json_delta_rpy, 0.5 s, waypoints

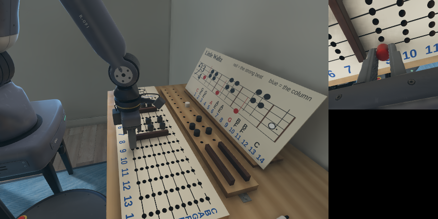R 385 -65 31, 0 0 -100, -1 -100 0, 20. Base. Camera 359 -481 383, 25 83 -50, 96 -28 1

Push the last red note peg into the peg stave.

{"arm": {"position": {"x": -0.4, "y": -0.2, "z": -16.3}, "rotation": {"roll": 0.0, "pitch": -0.1, "yaw": 0.0}, "grip": 0.00}, "base": {"forward": 0.1, "left": 0.0, "turn_left": 0.0}}
